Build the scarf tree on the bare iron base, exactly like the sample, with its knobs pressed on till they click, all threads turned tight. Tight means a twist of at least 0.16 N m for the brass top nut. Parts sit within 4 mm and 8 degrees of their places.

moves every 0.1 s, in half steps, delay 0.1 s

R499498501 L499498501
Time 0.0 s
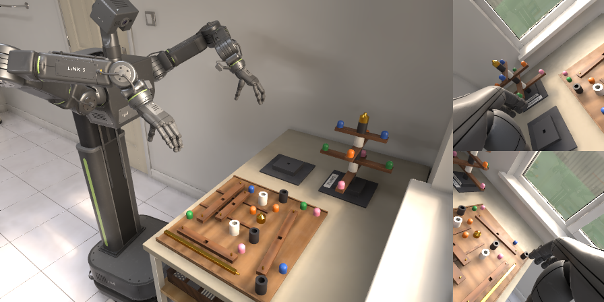C529 R457600446500600500590500457081t513490603i518589604m503590605r489590602l476588586e360548449 L520604539500600500410500543081t513510603i518411604m503410605r489410602l476412586e484558624

R499494501 L499496501
R499486501e503486500 L499486501e501488499
R497472503e503472500 L497472503e501474499
R497458503e503456500 L497458503e501458499
R497446503e503448500 L497446503e501450499
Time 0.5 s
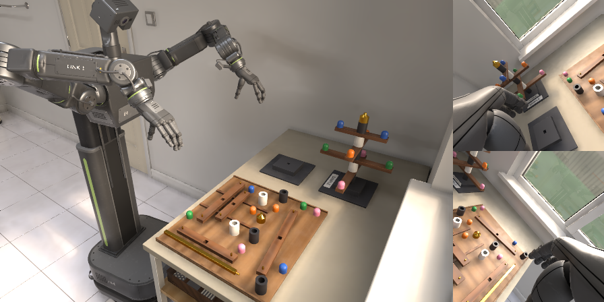C529 R457598446500600500590500457081t513490603i518589604m503590605r489590602l476588586e360546449 L520602539500600500410500543081t513510603i518411604m503410605r489410602l476412586e484556624

R497434503e504442502 L500434503e499444499
R499436501e504444502 L500436503e500444497
R500440503e504446502 L499440501e500446497
R500446503e503448500 L499446501e500448497
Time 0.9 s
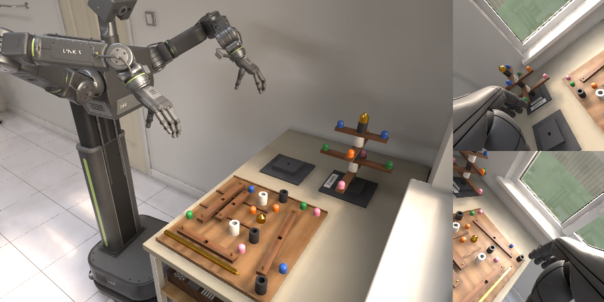C529 R457587446500600500590500457081t513490603i518589604m503590605r489590602l476588586e360535450 L520590539500600500410500543081t513510603i518411604m503410605r489410602l476412586e483544624

R499446501e503448500 L499446501e501450499
R497448503e503448500 L497448503e501450499
R497448503e503448500 L497448503e501450499
R497448503e503448500 L497448503e501450499
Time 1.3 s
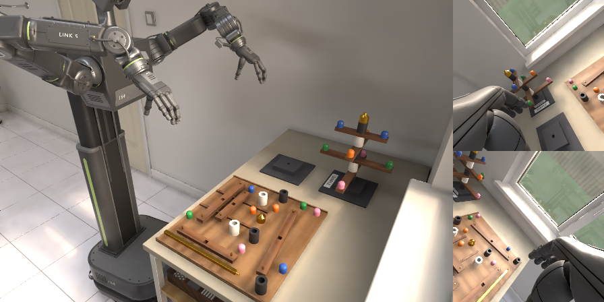C529 R457579446500600500590500457081t513490603i518589604m503590605r489590602l476588586e360528450 L520582539500600500410500543081t513510603i518411604m503410605r489410602l476412586e483538624

R499448501e503448500 L499448501e501450499
R499448501e504448499 L499450501e501450499
R499446501e504446499 L499446501e501448499
R497444503e503444500 L497444503e501446499
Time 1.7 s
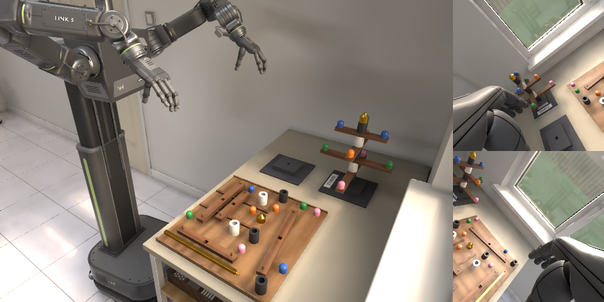C529 R457570446500600500590500457081t513490603i518589604m503590605r489590602l476588586e360519450 L520574539500600500410500543081t513510603i518411604m503410605r489410602l476412586e483529624

R497444503e503444500 L497444503e501446499
R497450503e504446499 L497450503e501448499
R497462503e506452497 L500462503e503454497
R499478501 L500478503
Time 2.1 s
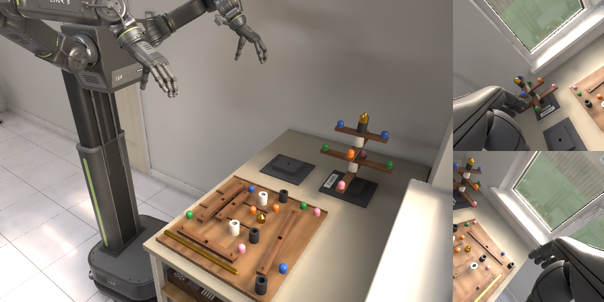C529 R457560446500600500590500457081t513490603i518589604m503590605r489590602l476588586e360508449 L519564539500600500410500543081t513510603i518411604m503410605r489410602l476412586e484518624

hold
R499496501
hold
hold
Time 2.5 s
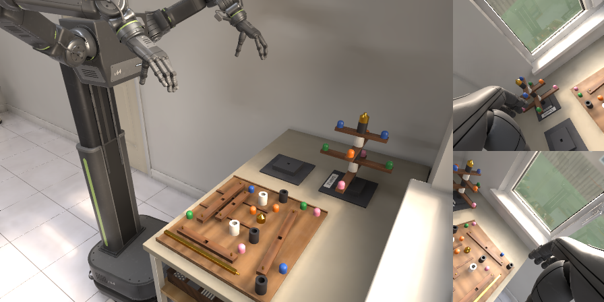C529 R457558446500600500590500457081t513490603i518589604m503590605r489590602l476588586e360506449 L520562539500600500410500543081t513510603i518411604m503410605r489410602l476412586e484516624

hold
hold
L497498500
L495502494499504499500
L489506483497508500500
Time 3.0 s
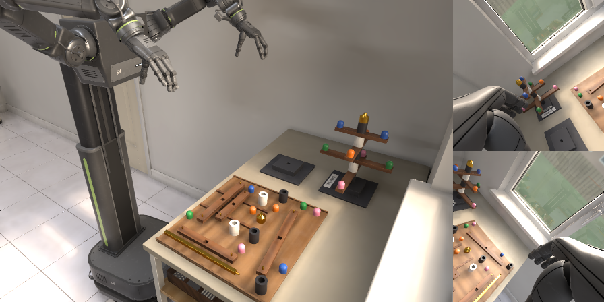C529 R457558446500600500590500457081t513490603i518589604m503590605r489590602l476588586e360506449 L520562538500600500410500543081t513510603i518411604m503410605r489410602l476412586e484516624

L484512468494514500500e515522486
L477518455492520500500e520534481
L469522441487526501500e525546477
L461524430483530502500e528556474
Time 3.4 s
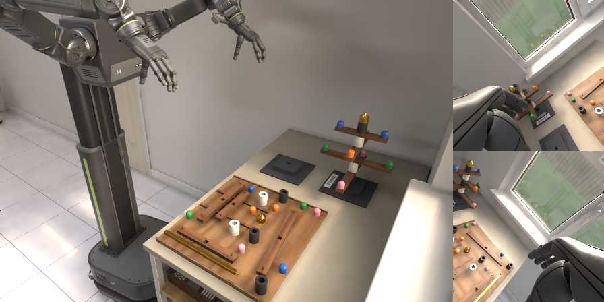C529 R457558446500600500590500457081t513490603i518589604m503590605r489590602l476588586e360506449 L516565531500600496415502553081t513510603i518411604m503410605r489410602l476412586e486521621

L453526421479534501500e529568470
L446526414474536502500e529580470
L440522411469538502500e528594468
L436516412462538503500e524604467
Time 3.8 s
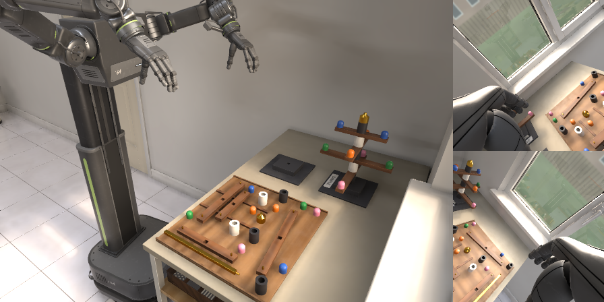C529 R457558446500600500590500457081t513490603i518589604m503590605r489590602l476588586e360506449 L508569516496599483428509568081t513510603i518411604m503410605r489410602l476412586e491533616

L436510415455536504500e518616472
R498498504e504502499 L440504422450534506500e509630475
Re506498500 L448498433446528507500e499644479
L463492449442520508500e488650487
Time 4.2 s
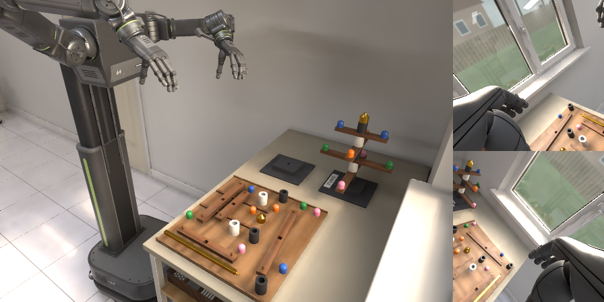C529 R457558446500600500590500457081t513490603i518589604m503590605r489590602l476588586e360507449 L498571503489592463441524577081t513510603i518411604m503410605r489410602l476412586e494547612

L481488468437510510500e472660494
L499492490437500512500e456664500
L507510510443490521500e438666507
L506538530452482534500e420662515
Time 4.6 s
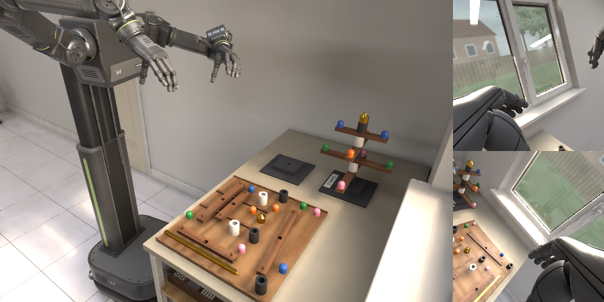C529 R457558446500600500590500457081t513490603i518589604m503590605r489590602l476588586e360506449 L495568496481573435443546568081t513510603i518411604m503410605r489410602l476412586e490573610

L502560545460478546500e402656521
L502578561466474551500e385646529
L508586575470468553500e370632537
L512596591476462553500e359616543
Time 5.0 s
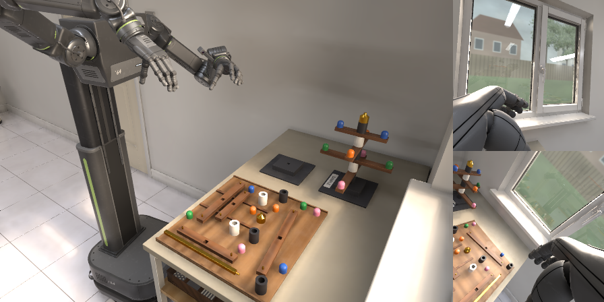C529 R457558446500600500590500457081t513490603i518589604m503590605r489590602l476588586e360506449 L496577503475550417424543549081t513510603i518411604m503410605r489410602l476412586e475600614

L515602604480458552500e349598547
L515610618483456549500e342580551
L513614631489454546500e339560553
L507618639496452542500
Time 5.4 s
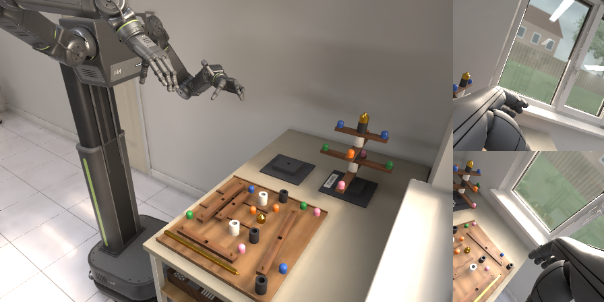C529 R457558446500600500590500457081t513490603i518589604m503590605r489590602l476588586e360506449 L499597523486532406404518521081t513510603i518411604m503410605r489410602l476412586e444620624

L500614646500450538500
L490610650505452534500
L482602649509454530500
L475592645513458526500
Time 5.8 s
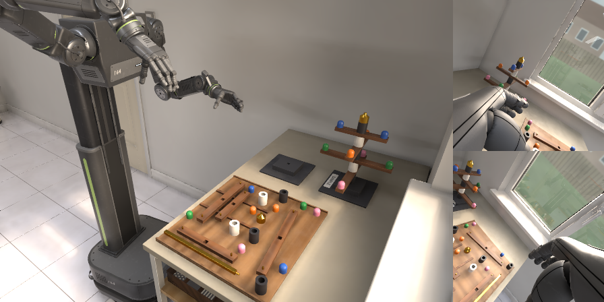C529 R457558446500600500590500457081t513490603i518589604m503590605r489590602l476588586e360506449 L500615547506533406400498493081t513510603i518411604m503410605r489410602l476412586e418622634

L469580639513462523500
L465568629515466519500
L465556618515470516500e409464531
L466546604515474513500e424464528
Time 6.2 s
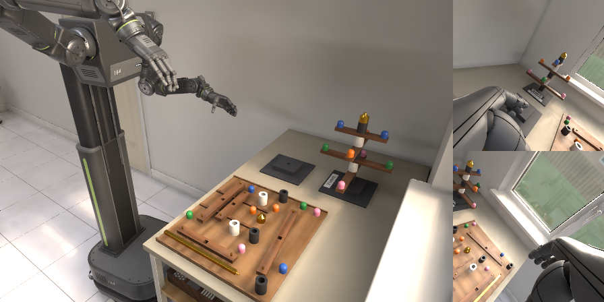C529 R457558446500600500590500457081t513490603i518589604m503590605r489590602l476588586e361506449 L495628570521542412405488472081t513510603i518411604m503410605r489410602l476412586e399617640

L469536587512480510500
L474526569511484509500
L480516549508488506500
L486510532
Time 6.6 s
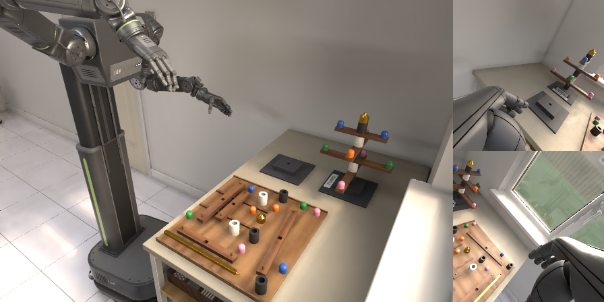C529 R457558446500600500590500457081t513490603i518589604m503590605r489590602l476588586e361506449 L491634583527549417409485461081t513510603i518411604m503410605r489410602l476412586e390612643

hold
L496502507501498501500
hold
hold
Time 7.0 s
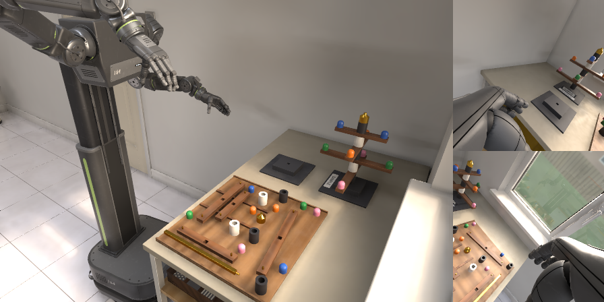C529 R457558446500600500590500457081t513490603i518589604m503590605r489590602l476588586e361506449 L490634585528551418410485459081t513510603i518411604m503410605r489410602l476412586e388611644

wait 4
L497498503
hold
hold
hold
B501500501
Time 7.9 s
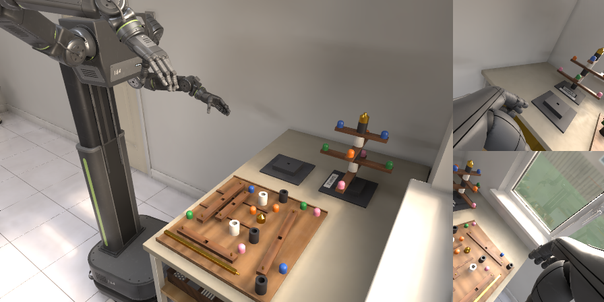C529 R457558446500600500590500457081t513490603i518589604m503590605r489590602l476588586e361506449 L490634585528551419410485459081t513510603i518411604m503410605r489410602l476412586e388611643

B505497508
B512493521
B522489536
B530485549
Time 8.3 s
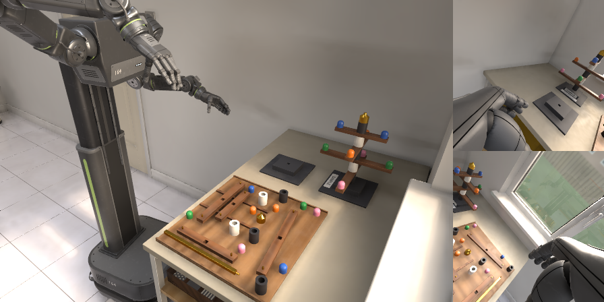C529 R463557447500600500592500461081t513490603i518589604m503590605r489590602l476588586e371506444 L490634587532550420412485456081t513510603i518411604m503410605r489410602l476412586e387611639

B537482560
L507502496 B542479568
B546478573
B546478575
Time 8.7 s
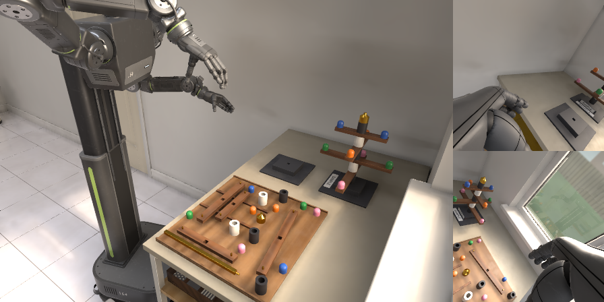C529 R496558449500600500598500478081t513490603i518589604m503590605r489590602l476588586e407506430 L497634593546551427421485440081t513510603i518411604m503410605r489410602l476412586e385611625

B545480572
B541481567
B536483558
B528486547
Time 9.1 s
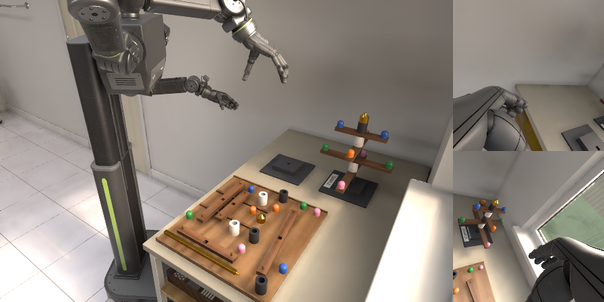C529 R532559461500600500600500499081t513490603i518589604m503590605r489590602l476588586e446506424 L503634602560551438435484425081t513510603i518411604m503410605r489410602l476412586e386611611

B520490533
B511494518
hold
hold
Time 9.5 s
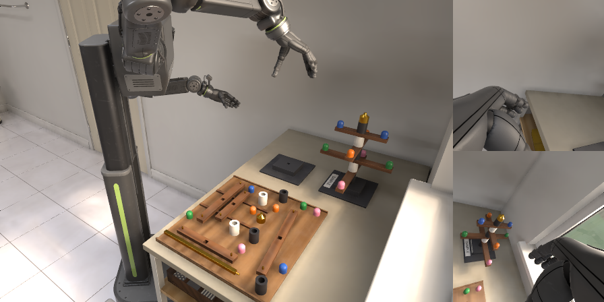C529 R545558468500600500600500507081t513490603i518589604m503590605r489590602l476588586e459506424 L505634605565551443442485420081t513510603i518411604m503410605r489410602l476412586e387611606

hold
hold
hold
hold
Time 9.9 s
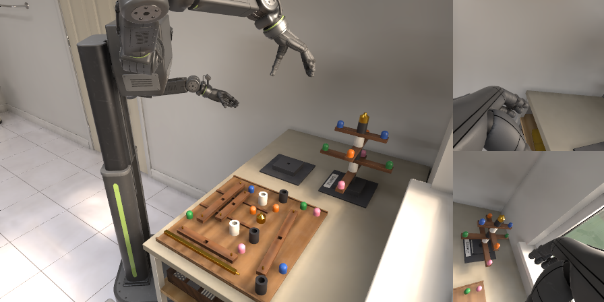C529 R544558468500600500600500507081t513490603i518589604m503590605r489590602l476588586e459506424 L504634606565551443442485420081t513510603i518411604m503410605r489410602l476412586e387611606

Rr500499500
Ri501500500m501500500r500483501l501493503
Ri502500500r501456489l503469505
Rm502500500r502446464l506449489
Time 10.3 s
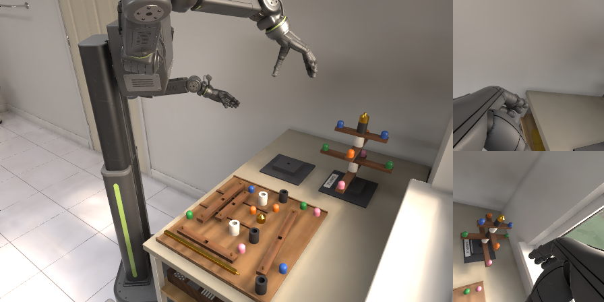C529 R544558468500600500600500507081t513490603i518589604m504590605r489581603l477584588e459506424 L505634606565551443442485420081t513510603i518411604m503410605r489410602l476412586e387611606

Rr502462455l505453465
Rr501486465l504475460
Rl501495476
Rl500500493
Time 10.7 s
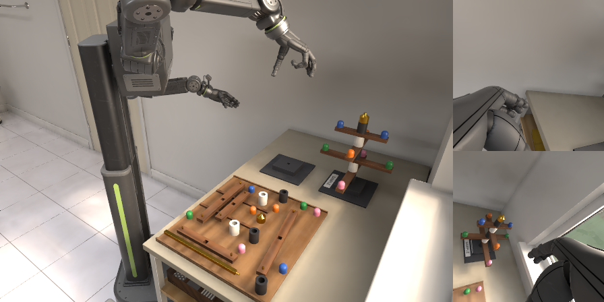C529 R544558468500600500600500507081t513490603i520589604m505590605r491533561l483532560e459506424 L505634606565551443442485420081t513510603i518411604m503410605r489410602l476412586e387611606

Rr500500498l500500498
R497498494
R502498476499502496500
R509498448499506493500l500500499
R512502417497510489500e476550460
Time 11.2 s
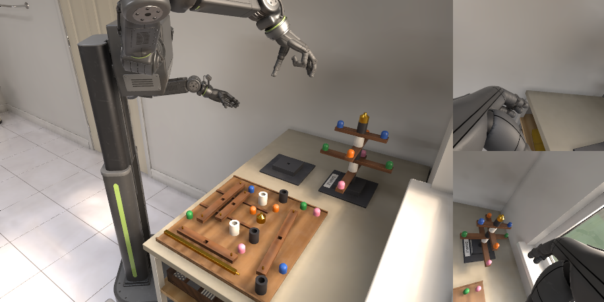C529 R545558466501600500600499506081t513489603i520589604m505590605r491534556l482532551e458508422 L505634606565551443442484420081t513510603i518411604m503410605r489410602l476412586e387611606

R513510389498514486500e470574448
R512524365495516486500l501501499e466600441
R513546350495518486500e468620442
R511572346493518490500e470640448
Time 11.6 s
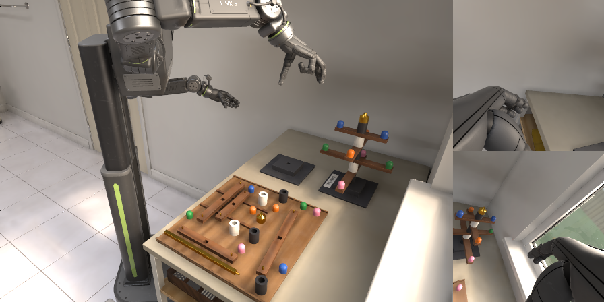C529 R548560447509600498600491499081t513489603i520589604m505590605r491534556l482533551e452523413 L504634606565551443442485420081t513510603i518411604m503410605r489410602l476412586e387611606

R510604356492518494500e481660460
R509636379492516500500e494680476 Le501502499
R514664410493514504500e511694497
R525682451496514507500e528692521
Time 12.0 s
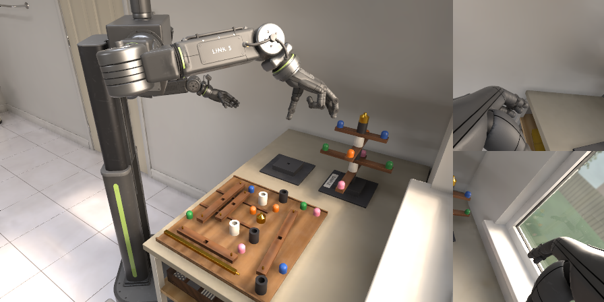C529 R550575424512599495599488490081t513489603i520589604m505590605r491534556l482533550e450544408 L504634605565551443442485420081t513510603i518411604m503410605r489410602l476412586e387611606

R541694494503518509500e550688547
R555694538510522510500e567676571
R568686581514522512500e582658593
R574666620512518510500e590634607
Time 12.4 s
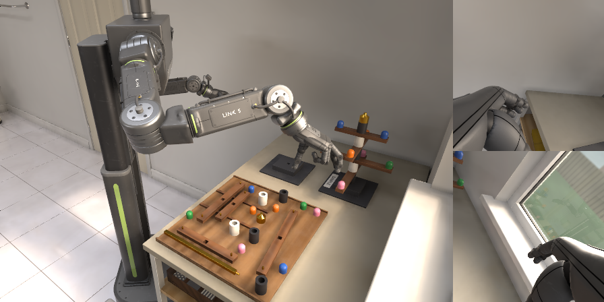C529 R557610420505600497597494478081t513489603i520589604m505590605r491534556l482533550e460582417 L504634605565551443442485420081t513510603i518411604m503410605r489410602l476412586e387611606

R576638648508512509500
R573606662
R565576662500502503500
R552550649497498500500
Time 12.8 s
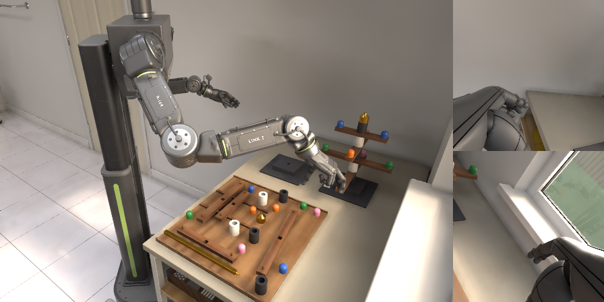C529 R570634444500600502596501471081t513489603i520589604m505590605r491534556l482533550e475598436 L505634605565551443442485420081t513510603i518411604m503410605r489410602l476412586e387611606

R540530624
R528516594497496497500
R517506558
hold
